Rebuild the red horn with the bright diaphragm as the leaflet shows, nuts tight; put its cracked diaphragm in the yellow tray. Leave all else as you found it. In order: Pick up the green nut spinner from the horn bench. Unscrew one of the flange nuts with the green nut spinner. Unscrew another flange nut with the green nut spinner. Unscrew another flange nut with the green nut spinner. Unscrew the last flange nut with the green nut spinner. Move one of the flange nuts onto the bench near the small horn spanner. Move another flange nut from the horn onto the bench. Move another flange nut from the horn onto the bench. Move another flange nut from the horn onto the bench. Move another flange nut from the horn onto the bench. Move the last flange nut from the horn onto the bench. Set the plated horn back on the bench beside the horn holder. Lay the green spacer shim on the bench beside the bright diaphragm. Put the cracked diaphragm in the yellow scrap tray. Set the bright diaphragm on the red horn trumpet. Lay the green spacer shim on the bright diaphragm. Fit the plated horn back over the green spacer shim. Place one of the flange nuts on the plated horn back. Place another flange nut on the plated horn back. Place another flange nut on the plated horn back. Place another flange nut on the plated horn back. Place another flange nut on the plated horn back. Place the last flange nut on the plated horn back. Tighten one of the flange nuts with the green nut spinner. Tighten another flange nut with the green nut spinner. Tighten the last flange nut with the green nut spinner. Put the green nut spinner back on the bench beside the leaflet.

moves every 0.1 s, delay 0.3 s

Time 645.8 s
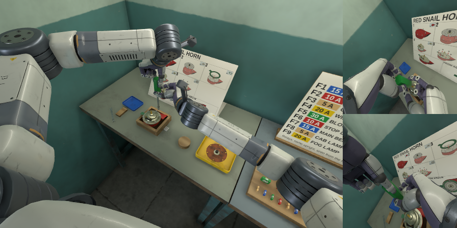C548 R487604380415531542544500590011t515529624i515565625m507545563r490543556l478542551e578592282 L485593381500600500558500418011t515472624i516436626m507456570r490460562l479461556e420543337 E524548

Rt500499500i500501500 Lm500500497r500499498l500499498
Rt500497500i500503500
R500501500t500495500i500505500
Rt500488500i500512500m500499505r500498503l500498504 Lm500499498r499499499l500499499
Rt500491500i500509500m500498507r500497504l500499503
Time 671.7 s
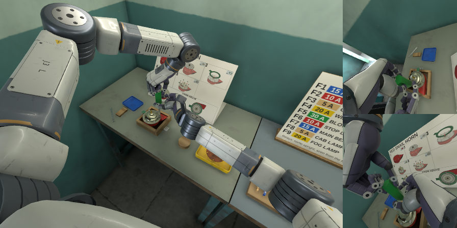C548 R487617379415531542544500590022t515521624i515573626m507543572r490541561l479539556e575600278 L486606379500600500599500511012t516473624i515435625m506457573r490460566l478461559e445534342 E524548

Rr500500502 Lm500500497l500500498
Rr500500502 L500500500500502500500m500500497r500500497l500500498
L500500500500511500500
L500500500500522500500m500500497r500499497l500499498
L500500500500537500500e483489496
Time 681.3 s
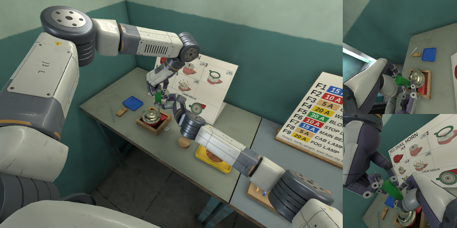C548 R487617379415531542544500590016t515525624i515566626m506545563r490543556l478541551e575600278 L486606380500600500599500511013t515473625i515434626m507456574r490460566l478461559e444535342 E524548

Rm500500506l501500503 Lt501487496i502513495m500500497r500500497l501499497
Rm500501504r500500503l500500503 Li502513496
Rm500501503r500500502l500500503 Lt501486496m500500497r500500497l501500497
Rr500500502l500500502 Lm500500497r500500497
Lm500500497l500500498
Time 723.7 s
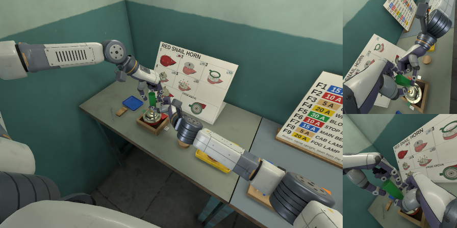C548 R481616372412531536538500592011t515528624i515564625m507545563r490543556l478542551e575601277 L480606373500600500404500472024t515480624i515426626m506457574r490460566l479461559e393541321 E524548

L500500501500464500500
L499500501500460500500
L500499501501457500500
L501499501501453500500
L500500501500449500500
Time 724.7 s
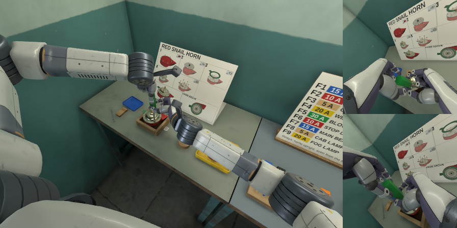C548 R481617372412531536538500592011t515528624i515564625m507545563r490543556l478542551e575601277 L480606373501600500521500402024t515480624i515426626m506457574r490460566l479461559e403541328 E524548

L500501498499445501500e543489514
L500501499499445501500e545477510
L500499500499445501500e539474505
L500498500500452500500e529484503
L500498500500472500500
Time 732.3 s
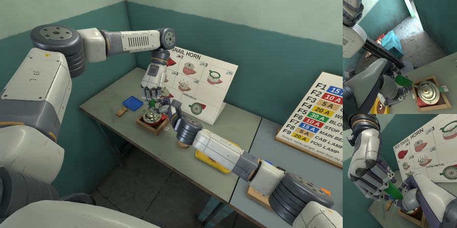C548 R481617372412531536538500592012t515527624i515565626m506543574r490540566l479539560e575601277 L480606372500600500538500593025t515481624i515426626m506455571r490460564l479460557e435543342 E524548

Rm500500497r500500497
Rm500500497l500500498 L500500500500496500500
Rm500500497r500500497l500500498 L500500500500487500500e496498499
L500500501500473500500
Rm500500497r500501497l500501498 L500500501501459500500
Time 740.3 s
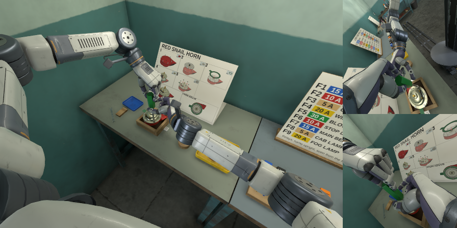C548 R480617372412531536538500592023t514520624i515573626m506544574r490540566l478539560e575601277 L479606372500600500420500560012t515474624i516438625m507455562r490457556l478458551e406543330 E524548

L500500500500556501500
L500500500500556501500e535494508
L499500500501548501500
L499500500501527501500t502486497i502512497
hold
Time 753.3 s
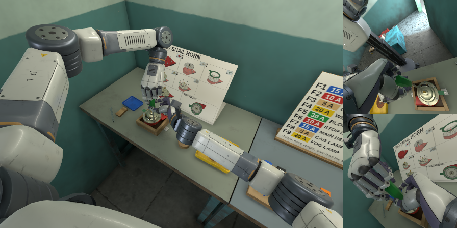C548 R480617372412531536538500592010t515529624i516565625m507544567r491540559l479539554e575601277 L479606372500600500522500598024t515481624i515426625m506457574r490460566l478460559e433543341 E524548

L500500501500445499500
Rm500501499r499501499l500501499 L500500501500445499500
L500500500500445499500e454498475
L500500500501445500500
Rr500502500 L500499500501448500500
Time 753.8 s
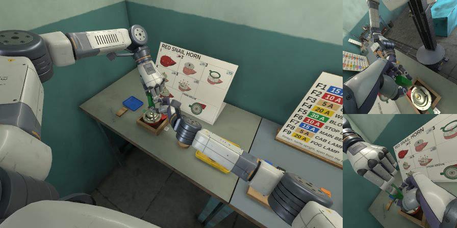C548 R480617372412531536538500592010t515529624i516565625m507544563r491541557l479541551e575601277 L480606372499600500434500575024t515481624i515426625m506457574r490460566l478460559e416544336 E524548

L500500500501450499500
L501500500501454499500e476493479
L501500500500459499500
L501499500500463499500
L500500499500464500500
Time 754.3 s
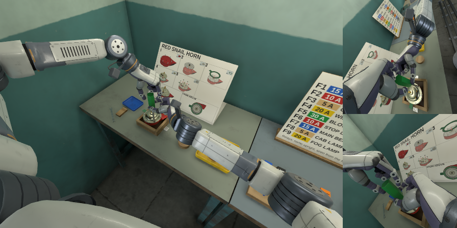C547 R480617372412531536538500592011t515529624i516565625m507545563r490542556l478542551e575601277 L479606373499600500400499500024t515481624i515426625m506457574r490460566l478460559e396543323 E524548

L501500499500464500500e497503497
L500500500500464500500e499509500
L499500501500462500500
L499499502501458500500
L501499502501455500500
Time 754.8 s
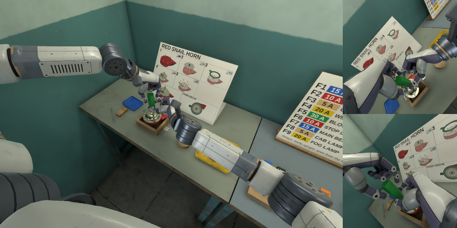C547 R480617372412531536538500592011t515529624i516565625m507545563r490543556l478542551e574601277 L480606372500600500426499433024t515481624i515426625m506457574r490460566l478460559e391540318 E524548

L501500501500451500500
L500500501500447500500
L500501500500445501500e544494530
L500500500500444501500
L500500500500445501500
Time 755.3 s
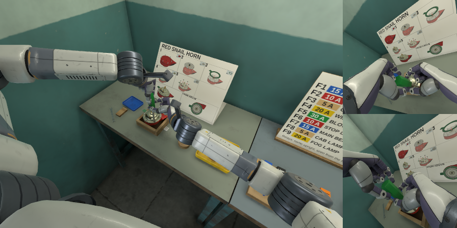C547 R480617372412531536538500592011t515529624i516565625m507545563r490543556l478542551e574601277 L479606373501600500495500400024t515481624i515426625m506457574r490460566l478460559e397541324 E524548

L500500500499444501500e545500521
L499501499499444501500e546492517
L500501499499444501500e545479512
L500500500499445500500e542476508
R500500500 L500499500500447500500e535481505
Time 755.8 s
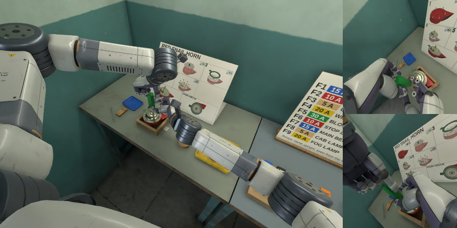C548 R480617372412531536538500592011t515529624i516565625m507545563r490543556l478542551e574601277 L479606373501600500580500440024t515481624i515426625m506457574r490460566l478460559e418540337 E524548

L500499500500465500500
L500499500500485500500e509496501
hold
Rt502512497r500500499
hold
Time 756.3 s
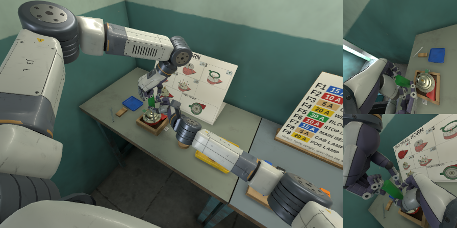C548 R480617372412531536538500592011t515529624i516565625m507545563r490543556l478542551e574601277 L479607373500600500599500516024t515481624i515426625m506457574r490460566l478460559e436532341 E524548

Rt501507498i500493498 Lt500495500i500505500
Rt500501500i500499500r500500501
Rt500498500i500502500 Li500505500
Rt500496500i501504500 Lt500496500i500505500
Rt500493500i500507500m500499502r500499502l500499501 Li500505500
Rm500499506r500498504l501497503 Lt500496500i500505500
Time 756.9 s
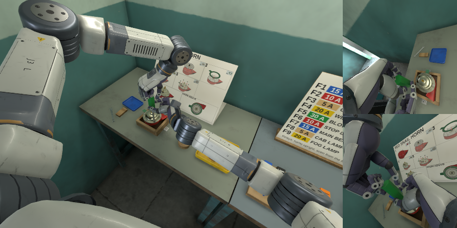C548 R480617372412531536538500592012t515528624i515565625m507545563r490543556l478542551e574601277 L479606373500600500599500517019t515477624i515430625m506457574r490460566l478460559e437532341 E524548

Rr500499504l501498505 Lt499496500i500505500
Rt500499500m499500506 Lt500499500i500502500
Rm499500506r500500502l500500502 Lt500494499i501507498m500500499r500500499l501500499
Rr500500502l500501503 Lt501489497i502511496m500500497r500500497l501500497
Rr500500502 Lt501487496i502512496
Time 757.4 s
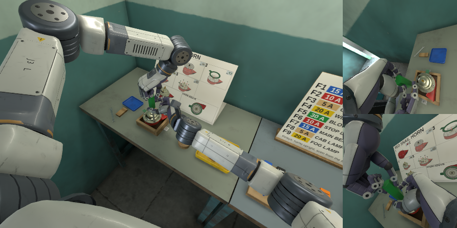C548 R480617372412531536538500592022t515521624i516573626m507544568r490541560l479539554e574601277 L479606373500600500599500517012t515473625i515435626m506457574r490460566l478460559e437532341 E524548

Rm500500501r500500502l500500503 Lt501485496i501513496m500500497r500500497
Rm500500501r500500502 Lm500500497r500500497l501500498
Rr500500502 Lt501487497m500500497l501499498
L500500500500505500500m500500497r500500497l500500498
Rr500499501 L500500500500514500500i502513496m500500497l500500498
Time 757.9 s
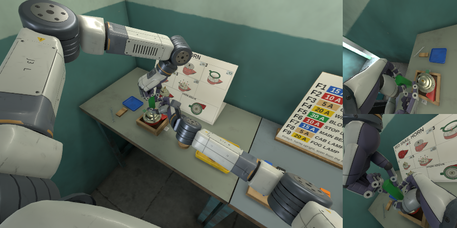C548 R480617372412531536538500592022t515521624i516573626m506544573r490541563l478540558e574601277 L479606373500600500599500517011t515472624i515437625m507457571r490460563l479460557e437532341 E524548

L500500500500527500500m500500497r500499497l500500498
L500500500500541500500
L501500500500550500500m500500497r500499498l500499498e477489492
L501500500500554500500
L501500500500555500500
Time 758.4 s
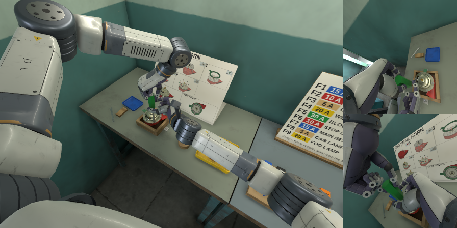C548 R480617372412531536538500592022t515521624i516573626m506543574r490540566l478539559e574601277 L479607373500600500600500497011t515472624i515437625m507456567r490460559l479460553e435531340 E524548

L500500500500555500500m500499499r499499499l500499499e453507484
L500500500500555500500
L501500500500555500500e447521477
L501500500500555500500r500498499
R501500501 L500500500500555499500
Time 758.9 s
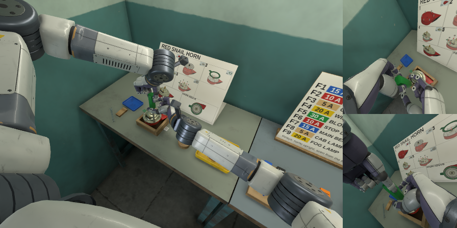C547 R480617372412531536538500592022t515521624i516573626m506543574r490540566l478539559e574601277 L480606373500600500557500418011t515472624i515437625m507456564r490459557l478459551e418529334 E524548

L499500500500551499500
L499500500500546499500e476507480
L500501501499541499500
L500501501499538499500
L499500501500536500500
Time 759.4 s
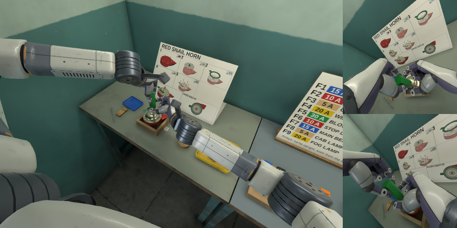C548 R481617372412531536538500592022t515521624i516573626m506543574r490540566l478539559e575601277 L480606373499600500464500407011t515472624i515437625m507455563r490457556l478458551e395538322 E524548

L499500501500536500500
L500501501500537500500
R501500500 L500500501500538499500
L500500500500539499500
L500500500500544500500
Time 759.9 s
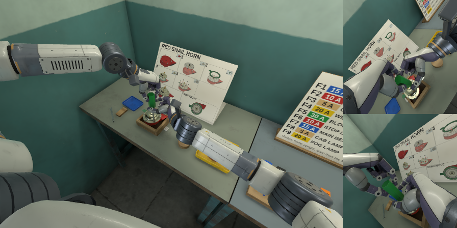C547 R481617372412531536538500592022t515521624i516573626m506543574r490540566l478539559e574601277 L480606373499600500414499450011t515472624i515437625m507455563r490457556l478458551e391539319 E524548

L501500500500551500500e530504524
L501500500500555500500
R501500501 L501500500500555500500
L501500500500556500500e547501526
L500500500500556500500
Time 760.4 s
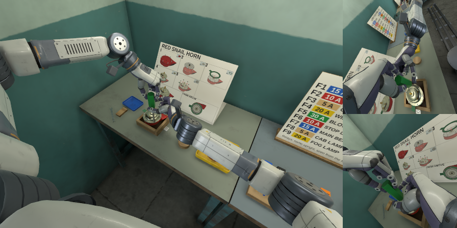C547 R481617372412531536538500592022t515521624i516573626m506543574r490540566l478539559e575601277 L480606373500600500403500523011t515472624i515437625m507455563r490457556l478458551e400542326 E524548

L500500500500555501500
L499500500500555501500e543498514
L499500500501556501500
L499500500501555501500e533493508
L500500500501540502500
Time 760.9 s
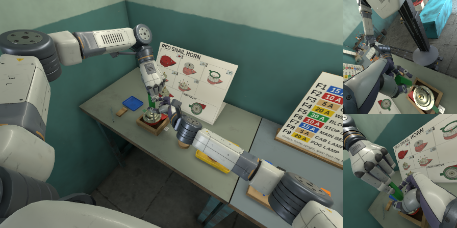C548 R481617372412531536538500592022t515521624i516573626m506543574r490540566l478539559e575601277 L480606373501600500464501593011t515472624i515437625m507455563r490457556l478458551e422544338 E524548

R500500500 L500500501501519502500
L499500501
hold
L499500500500500500500
hold
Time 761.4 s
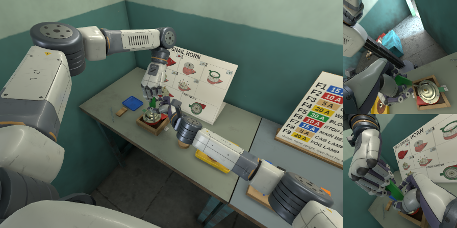C547 R481617372412531536538500592022t515521624i516573626m506543574r490540566l478539559e574601277 L480606373500600500538500593011t516472624i515437625m507455563r490457556l478458551e435542342 E524548

Rt500505500i500495500 L500500500t500491498i501508498
Lt500498500i500502500
Rt500505500i500495500 Lt500502500i500498500
Rt500504500i500495500 Lt500504500i500497500
Rt500504500i500495500 Lt500506500i500493500m500500501r500501501l500500501
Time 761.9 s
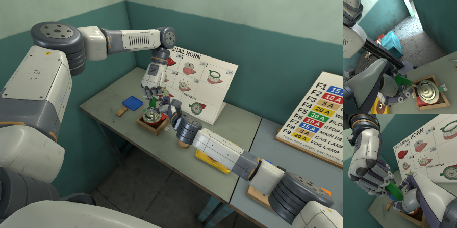C548 R481617373412531536538500592021t515522624i516572626m506543574r490540566l478539559e575601277 L480606373500600500538500592012t516473624i515437625m507455563r490457556l478458551e435542342 E524548

Rt500504500i500494500 Lt500507500i500491500m500501505r500502504l500502504
Rt500501499i500497499 Lt500504500i500494500m500500506l500501503
Rt500506498i500493498m500500499r500500499l501500499 Lm500500506r500502506l501502505
Rt500511497i501489496m500500497r500500497l501500497 Lm499500506r500501504l500500503
Rt501514497i501488497 Lr500500504l500500503
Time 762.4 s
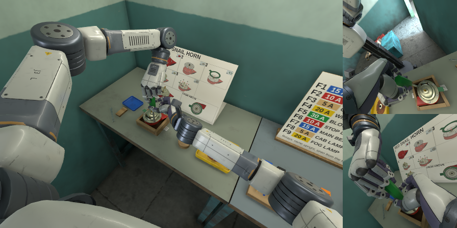C548 R481617372412531536538500592012t515527625i516566626m506543574r490540566l478539559e575601277 L480606373500600500538500592021t515479625i515429626m507456565r490458557l478459552e435542342 E524548

Ri502488497m500500497r500500497l501500497 Lm500500503r500500502l500500502
Rm500500497r500500497 Lr500500502
Rm500500497l500500498 L500500500500497500500m500500501r500500502l501500501
Rm500500497r500500497l500500498 L500500500500488500500r500500502l501500501
L500500500500476500500
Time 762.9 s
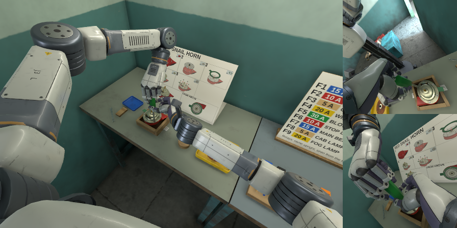C548 R481617373412531536538500592010t515528624i515564626m506544571r490540563l479539556e575601277 L480606373500600500538500592024t515481624i515426626m506456573r490459564l478460557e435542342 E524548

R499500500i501487496m500500497r500501497l500501498 L500500500500461500500l500501501e479503495
L500500500500450500500
Rm500500497l500501498 L499500500500445500500e461500488
Rm500500497r499501499l500501499 L499500500500443499500
L500500500501442499500
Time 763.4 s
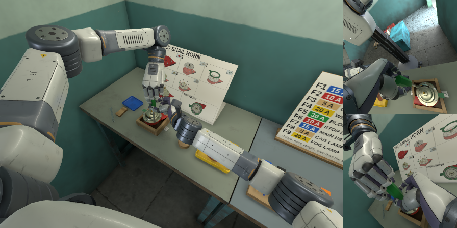C548 R481617372412531536538500592010t515529624i515564626m506544567r491540559l479540553e574601277 L480606373500600500506500600024t515481624i515426626m506456574r490460566l479460559e431543341 E524548

Ri502488496m500501499r499501499l500501499 L500500500500442499500e450499475
L500499500500443499500
L500499500501444499500e458495472
Rr500502499 L501499500501449499500
L501500499501454499500e476488479
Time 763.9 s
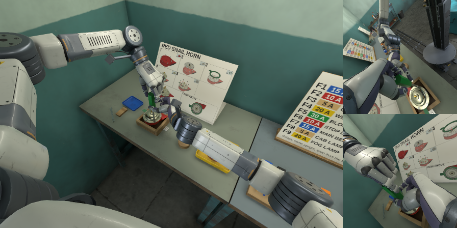C548 R481617372412531536538500592011t515528624i515564625m506544563r490542557l478541551e575601277 L480606373499600500420499560024t515481624i515426626m506456574r490460566l478461560e409544332 E524548

L500501500500458500500
L500500500500462500500
L500500500500465500500
L501500499500465499500e495502495
L501499500500464500500e496510498
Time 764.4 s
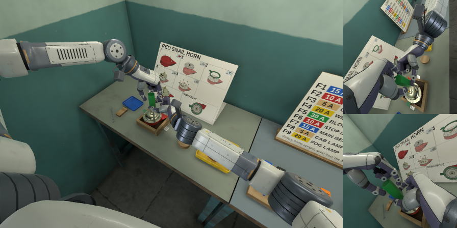C547 R481617372412531536538500592011t515528624i515564625m506545563r490543556l478542551e575601277 L480606373499600500403499476024t515481624i515426626m506456574r490460566l478461560e394539321 E524548

L500500501500463500500
L500500502501461500500e506506507
L500499501501457500500
L500499501501452500500
L500500501500448500500e534494526
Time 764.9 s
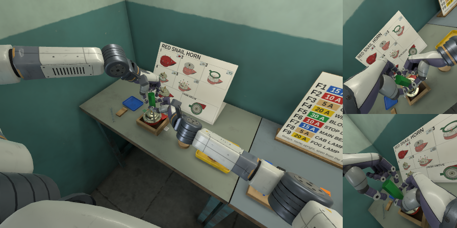C547 R481617372412531536538500592011t515528624i515564625m506545563r490543556l478542551e575601277 L480606373500600499436499423024t515481624i515426626m506456574r490460566l478461560e391541319 E524548

L500500501500445500500
L500500501500443501500e549493530
L500500500500445501500
L500500499500463501500
L500500499499484501500
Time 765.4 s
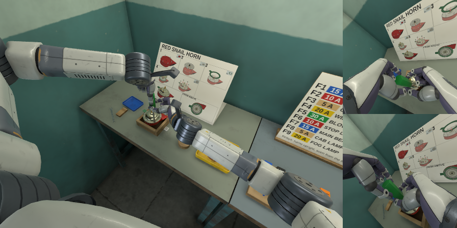C547 R481617372412531536538500592011t515528624i515564625m506545563r490543556l478542551e574601277 L480607373501600500516500401024t515481624i515426626m506456574r490460566l478461560e403540329 E524548

R499500500
hold
hold
L500501500
Rt500507498i501493498 Lt500495500i500505500
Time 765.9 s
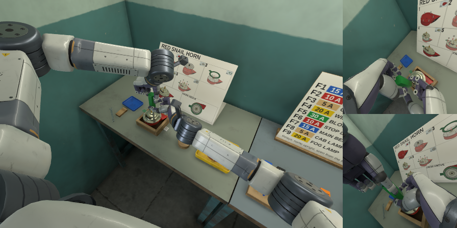C548 R481617372412531536538500592011t515528624i515564625m506545563r490543556l478542551e574601277 L479606373500600500564500423024t515481624i515426626m506456574r490460566l478461560e416539336 E524548

Rt500501500i500499500
Rt500498500i500502500 Lt500495500i500505500
Rt500496500i500504500 Lt500495500i500506500
Rt500493500i500507500m500500502r500499502l500499501 Lt500496500i500506500
Rm500499506r500498504l500499504 Lt500496500i500506500
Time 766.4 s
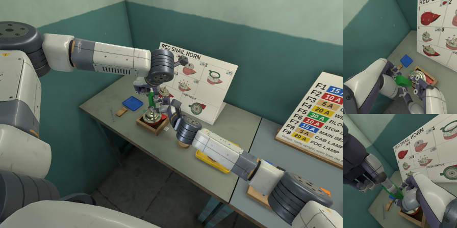C548 R481617373412531536538500592012t515528624i515565625m506545563r490543556l478542551e574601277 L479606373500600500564500423019t515477624i515430626m506456574r490460566l478461560e416539336 E524548

Rm500498507r500496505l501498506 Lt500499500i500502500
Rt500499500m500499507r500498506l500500504 Lt500494498i501506498m500500499r500500499l501500499
Rm500500505r500500504l500500502 Lt500489497i501510497m500500497r500500497l501500497
Rm500500502r500501503l500500502 Lt501486496i502513496
Rm500500502r500500502 Lm500500497r500500497l501500497
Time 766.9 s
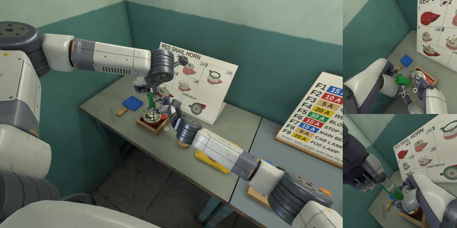C548 R481617373412531536538500592022t515521624i515572625m506543568r490541559l478540554e574601277 L479606373500600500564500423013t515474625i515435626m506456574r490460566l478461560e416539336 E524548

Rr500500502 Li502513496m500500497r500500497l501499497
Rr500500502l501500501 Lm500500497
Lm500500497r500500497l500500498
R502500499 L500500500500504500500m500500497r500500497l500500498
R506500497l500499501e508497500 L501500501500513500500e490496495
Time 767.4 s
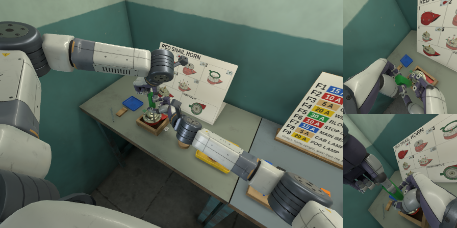C548 R481617373412531536538500592022t515521624i515573625m506543574r490540565l478540558e574601277 L479606373500600500564500423011t515472624i516436625m506456569r490460561l479460555e416539336 E524548

R512500495 L500500501500524500500m500500497r500499498l500499498
R518500493 L500499500500534500500
R521500491 L500500499500540500500
R523500490 L500500500500543499500m500499498r499499499l500499499e463503477
R521500491 L501500500500543499500
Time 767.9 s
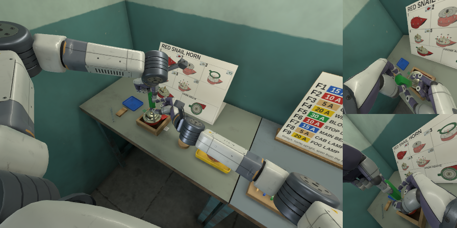C548 R484617371412531536538500592022t515521624i515573625m506543574r490540566l478539559e577600277 L479606373500600500544500410011t516472624i515436625m506456565r490459558l479460552e413539334 E524548

R517500493 L501500500500543499500
R511500496 L501499500501535500500t500487497r500499499
L500499501501520499500
hold
hold
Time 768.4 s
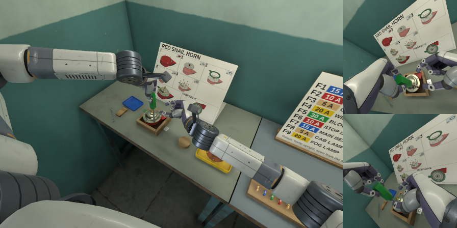C547 R494617367412531536538500592022t515521624i515573625m506543574r490540566l478539559e587601272 L480606373500600500471500404011t516472624i515436625m506455563r490458557l478459551e396541323 E524548

R500500499
L500500500500501500500t500485496i502515496
L499500500500508500500t500482495i503518494
R499500501 L499500500500518500500r500499499
L499500500499528500500i503519493
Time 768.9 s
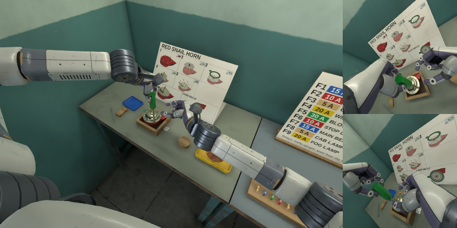C548 R495617366412531536538500592022t515521624i515573625m506543574r490540566l478539559e588601271 L480606373500600500461500408011t516472624i515436625m506455563r490458556l478459551e393542321 E524548

R498500500 L500500500499534500500e494498494
L500500500500537500500
L501500500501537500500
R500500500 L501500501501538500500
L501500500500535500500e507511508
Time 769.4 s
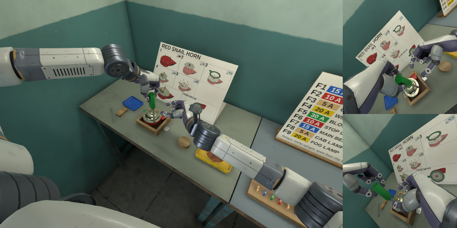C548 R494617367412531536538500592022t515521624i515573625m506543574r490540566l478539559e588601271 L480606373500600499427500432011t516472624i515437625m506455563r490457556l478459551e391542318 E524548

L501500500500523499500
hold
R500500500 L500499499
hold
hold
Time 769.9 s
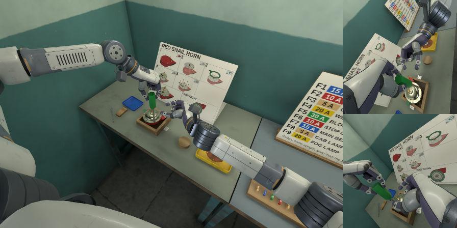C548 R494617367412531536538500592022t515521624i515573625m506543574r490540566l478539559e588601271 L480606373500600500403500478011t517472624i515437625m506455563r490457556l478459551e393545320 E524548

L500500500500506500500t499481494i503518494
L500500500500516500500
R500500501 L500500500500526500500
R500500501 L500500500500533500500
L501500500500528500500
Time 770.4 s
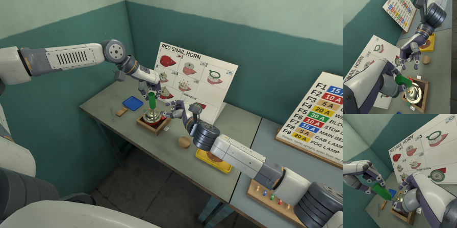C548 R494617367412531536538500592022t515521624i515573625m506543574r490540566l478539559e588601271 L480606373500600500401500484011t517472624i515436625m506455563r490457556l478459551e393545321 E524548

R500500500 L501500500500515500500
Lt497482494
hold
hold
L500500500500493500500
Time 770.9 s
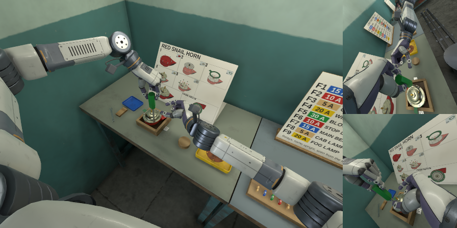C548 R494617367412531536538500592022t515521624i515573625m506543574r490540566l478539559e588601271 L480606373500600500403500523011t517471624i515436625m506455563r490457556l478459551e399547326 E524548

L500500500500487500500
L500499500500486500500
L500498499500489500500
L500496500
L500494500500498500500
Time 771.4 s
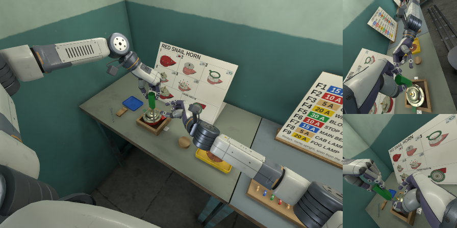C548 R494617367412531536538500592022t515521624i515573625m506543574r490540566l478539559e588601271 L480606373500600500401500511011t515471624i515436625m506455563r490457556l478459551e398547325 E524548

L500491500
L500490500t502482495
L500492500
hold
hold
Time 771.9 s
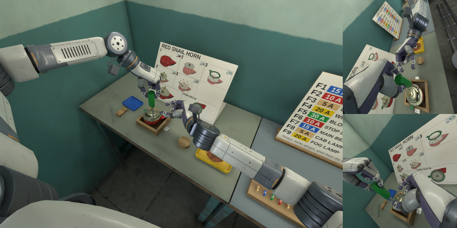C548 R494617367412531536538500592022t515521624i515573625m506543574r490540566l478539559e588601271 L480604373500600500400500503011t513471624i515436625m506455563r490457556l478459551e396547323 E524548

hold
hold
hold
L499496500500487499500t503482495e492496493
L497494500500473499500e484492485
L493495498500464499500
